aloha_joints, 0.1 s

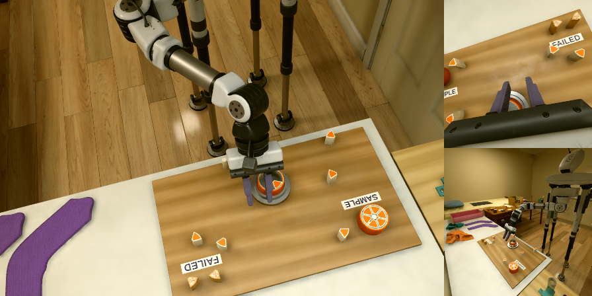R joints 82 85 -90 108 -116 68 43, 777 -247 82, 50 -12 -85, -22 -98 1, 31. Torso joints 577. Camera 1145 -407 963, -50 13 -85, 37 92 -8
[1.426, 1.483, -1.571, 1.892, -2.025, 1.190, 0.751, 0.29, 0.577]

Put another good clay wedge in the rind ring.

[1.409, 1.479, -1.560, 1.734, -2.007, 1.144, 0.664, 0.29, 0.577]
